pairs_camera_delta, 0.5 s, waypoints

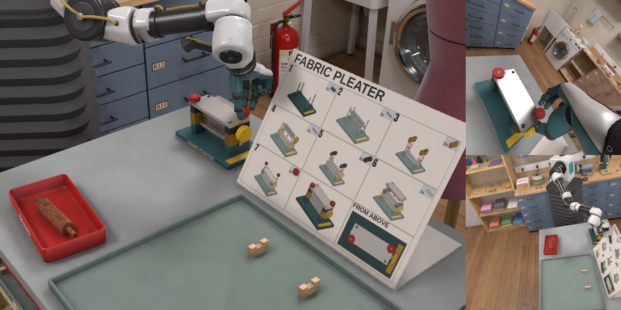R 25 -102 1448, 0 85 52, 37 -49 79, 32, tips 15 23 124, 24 70 125, 6 70 125, -10 40 66, -21 39 59. Base. Camera 786, 0 -85 -52

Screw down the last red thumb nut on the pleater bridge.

position x=+0 y=+2 z=+2 rotation rx=-0.3 ry=-7.2 rz=-4.3 grip=-14 thumb thumb_x=+0 thumb_y=+7 thumb_z=+0 index index_x=+0 index_y=-7 index_z=+0 middle middle_x=+1 middle_y=-8 middle_z=+0 ring ring_x=+1 ring_y=+0 ring_z=+0 little little_x=+0 little_y=+0 little_z=+0 | base forward=+0 left=+0 turn_left=+0.0
